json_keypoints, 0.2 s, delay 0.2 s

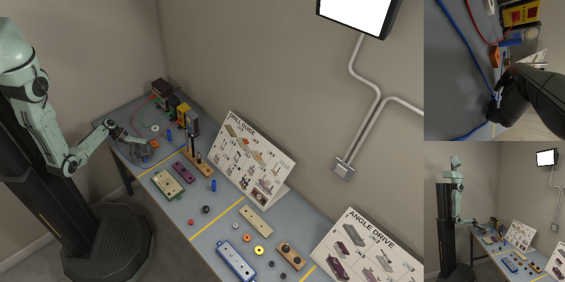R 331 197 4, 32 -62 -72, 91 41 5, 12, tips 21 34 128, 23 79 130, 8 52 89, -13 48 80. Base. Camera 741 -776 1379, -4 63 -77, 100 6 0
{"arm": {"points": [292.6, 271.5, 90.6, 316.2, 190.7, 3.5, 345.7, 204.2, 5.1], "thumb": [21.3, 33.8, 128.4], "index": [23.2, 78.7, 130.2], "middle": [8.2, 52.0, 89.3], "ring": [-13.4, 48.1, 79.6]}, "base": [0.0, 0.0, 0.000]}

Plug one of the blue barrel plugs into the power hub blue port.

{"arm": {"points": [292.9, 271.1, 88.3, 317.6, 191.0, 1.2, 344.7, 203.3, 2.6], "thumb": [22.7, 36.6, 129.2], "index": [23.7, 76.2, 131.1], "middle": [8.2, 52.1, 89.5], "ring": [-13.5, 48.1, 78.9]}, "base": [-0.1, 0.0, 0.000]}
